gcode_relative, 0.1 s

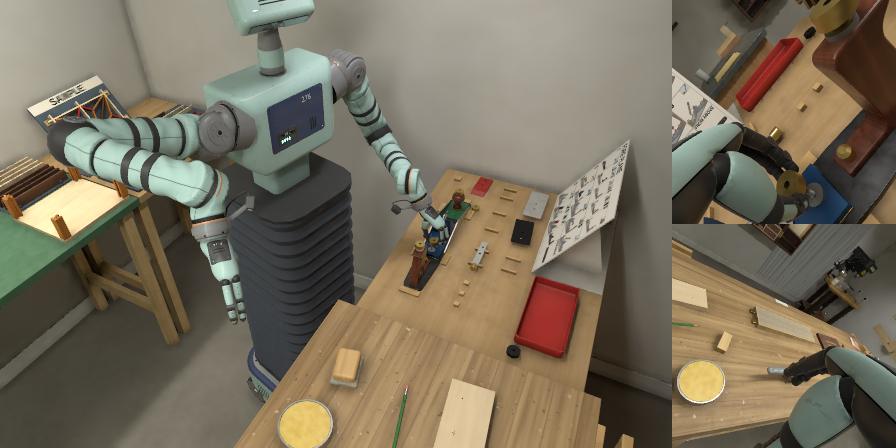R 397 -466 420, 0 0 -100, 87 -50 0, 81, tips 13 -10 103, 18 89 104, 3 90 105. L 358 237 59, 0 0 -100, -99 -16 0, 18, tips 13 -24 104, 20 -54 105, 5 -56 105. Base. Camera 972 -768 1081, -55 54 -63, 72 69 -5

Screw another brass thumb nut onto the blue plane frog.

T2 G91 G1 X-0.1 Y-0.9 Z-1.5 A0.0 B0.0 C0.0 S3.3
